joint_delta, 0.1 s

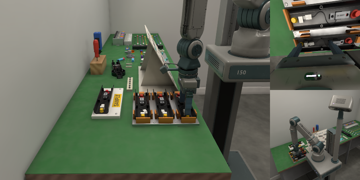R joints 59 43 0 135 5 2 25, 230 -288 44, 0 0 -100, -100 -2 0, 96. Torso joints 611. Base. Camera 995 -457 446, -91 -3 -40, -2 100 -1

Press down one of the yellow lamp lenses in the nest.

R482515488491504499505501 B500500500
